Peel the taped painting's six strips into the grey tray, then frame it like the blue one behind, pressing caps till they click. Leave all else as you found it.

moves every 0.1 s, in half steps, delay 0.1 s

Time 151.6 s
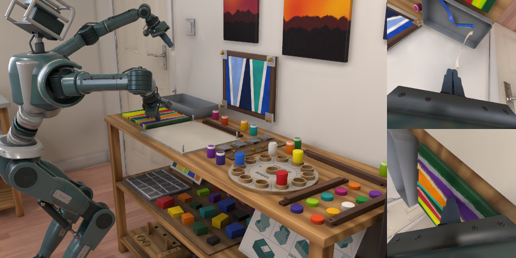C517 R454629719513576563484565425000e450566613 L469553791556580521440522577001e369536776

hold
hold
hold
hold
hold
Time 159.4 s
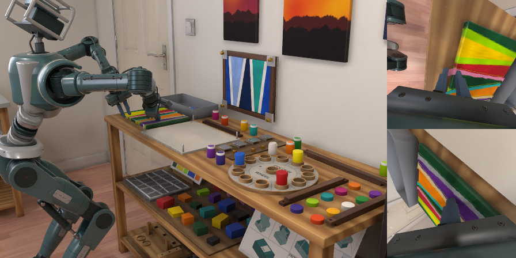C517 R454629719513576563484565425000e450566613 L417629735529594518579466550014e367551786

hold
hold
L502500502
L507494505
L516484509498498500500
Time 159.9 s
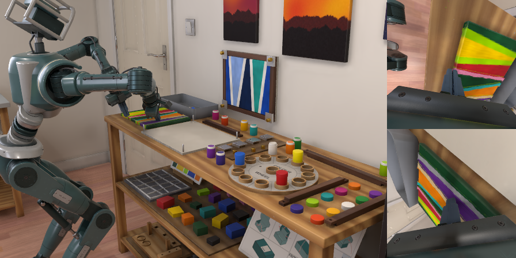C517 R454629719513576563484565425000e450566613 L417628735529594518580466550001e367551786

L532468516496494499500
L551450523493488497500
L569436531487480494500
L583430537480472494500e492486502
L591426539478468492500e499484494
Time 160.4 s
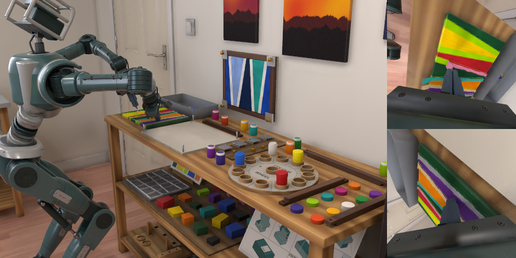C517 R454629719514576563485565425000e450566613 L432614742530595514570469564001e365547787

L593422539478466492500
L594422541480464490500
L594422541480466490500
L591416539481468487500
L589412540485468485500
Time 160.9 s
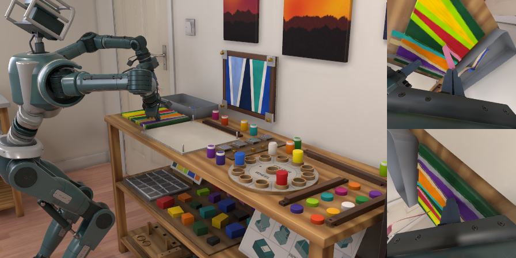C517 R454629719513576563484565425000e450566613 L456592753535594505543479588001e370546782

L585406538491470483500e530476447
L583404537492472481500e531470437
L571402531493472477500e527474440
L559402529493472475500e520478445
L540406527491470473500e506476466
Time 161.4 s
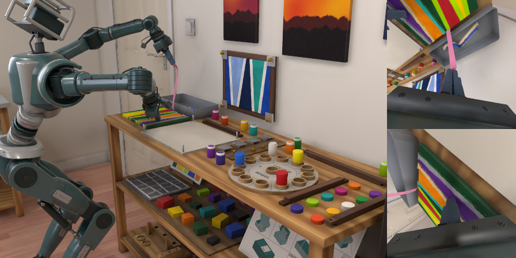C517 R454629719513576563484565425000e450566613 L475566762549587508515482597001e377540766

L522416528487466474500e492474491
L502444542482458479500e482478514
L489470557477452486500e477486529
L477492570474448493500e476494535
L470504575471446496500e477498539
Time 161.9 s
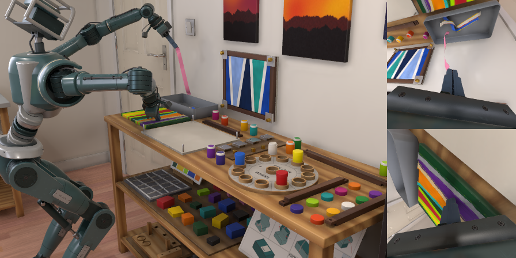C517 R454629719513576563484565425000e450566613 L475552774558580515474501596001e373535769

L470508575471448497500e478500533
L473508568473452497500e483500526
L479506551479462498500
L486504533486474501500
L495502517494488501500
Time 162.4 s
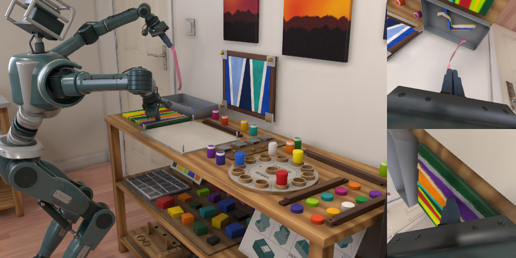C517 R454629719514576563484565425000e450566613 L468553789554582519441520578001e369535775

hold
L502502502500500500500
L502502500
hold
hold
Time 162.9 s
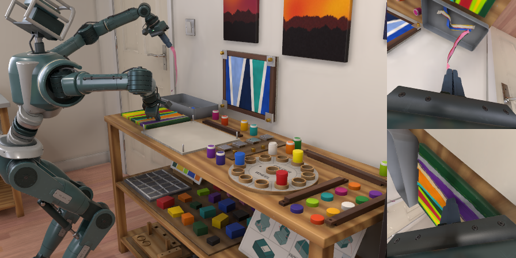C517 R454629719513576563484565425000e450566613 L468553790553582520439521576001e369535775

hold
hold
hold
hold
hold
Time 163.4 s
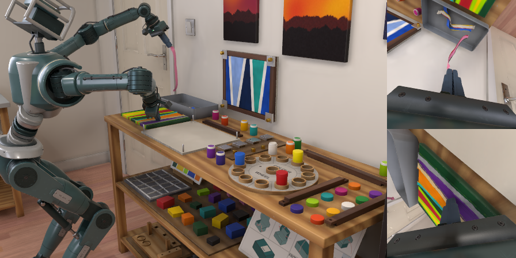C517 R454629719513576563484565425000e450566613 L468553790553582520439521576001e369535775

hold
hold
hold
hold
hold
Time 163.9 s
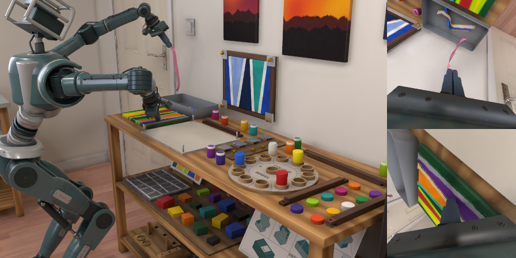C517 R454629719513576563484565425000e450566613 L468553790553582520439521576001e369535775

hold
hold
hold
hold
hold
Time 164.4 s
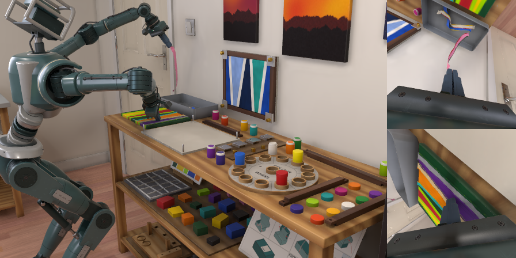C517 R454629719513576563484565425000e450566613 L468553790553582520439521576001e369535775

hold
hold
hold
hold
hold
